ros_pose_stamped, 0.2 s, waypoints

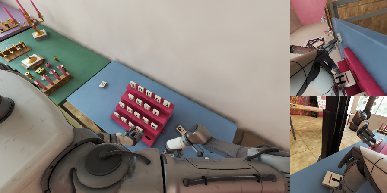R 309 -349 38, -33 -19 -93, -50 87 0, 36, tips 13 15 134, 17 86 135, 7 47 80, -11 43 71. L 317 -113 74, 93 -1 -38, 0 100 -5, 22, tips 14 -23 134, 17 -75 135, 7 -48 68, -11 -47 61. Base. Camera 133 -308 852, 44 33 -83, 58 -81 -2
right_pose: {position: {x: 0.3092, y: -0.3489, z: 0.0380}, orientation: {x: 0.252, y: -0.949, z: 0.051, w: 0.185}}
right_gripper: {position: 0.0358}
right_thumb: {thumb_x: 0.0127, thumb_y: 0.0146, thumb_z: 0.1340}
right_index: {index_x: 0.0166, index_y: 0.0860, index_z: 0.1354}
right_middle: {middle_x: 0.0069, middle_y: 0.0471, middle_z: 0.0799}
right_ring: {ring_x: -0.0108, ring_y: 0.0434, ring_z: 0.0712}
left_pose: {position: {x: 0.3166, y: -0.1131, z: 0.0739}, orientation: {x: -0.016, y: 0.829, z: -0.019, w: 0.558}}
left_gripper: {position: 0.0222}
left_thumb: {thumb_x: 0.0141, thumb_y: -0.0231, thumb_z: 0.1339}
left_index: {index_x: 0.0166, index_y: -0.0749, index_z: 0.1354}
left_middle: {middle_x: 0.0071, middle_y: -0.0481, middle_z: 0.0684}
left_ring: {ring_x: -0.0109, ring_y: -0.0465, ring_z: 0.0610}
base: {forward: 0.0000, left: 0.0000, turn_left: 0.000}

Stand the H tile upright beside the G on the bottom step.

right_pose: {position: {x: 0.3091, y: -0.3488, z: 0.0381}, orientation: {x: 0.249, y: -0.950, z: 0.047, w: 0.181}}
right_gripper: {position: 0.0362}
right_thumb: {thumb_x: 0.0128, thumb_y: 0.0147, thumb_z: 0.1341}
right_index: {index_x: 0.0166, index_y: 0.0862, index_z: 0.1354}
right_middle: {middle_x: 0.0069, middle_y: 0.0471, middle_z: 0.0800}
right_ring: {ring_x: -0.0110, ring_y: 0.0436, ring_z: 0.0709}
left_pose: {position: {x: 0.3166, y: -0.1131, z: 0.0659}, orientation: {x: -0.019, y: 0.828, z: -0.020, w: 0.559}}
left_gripper: {position: 0.0069}
left_thumb: {thumb_x: 0.0131, thumb_y: -0.0304, thumb_z: 0.1329}
left_index: {index_x: 0.0173, index_y: -0.0674, index_z: 0.1335}
left_middle: {middle_x: 0.0071, middle_y: -0.0482, middle_z: 0.0681}
left_ring: {ring_x: -0.0109, ring_y: -0.0457, ring_z: 0.0608}
base: {forward: 0.0001, left: 0.0003, turn_left: 0.000}
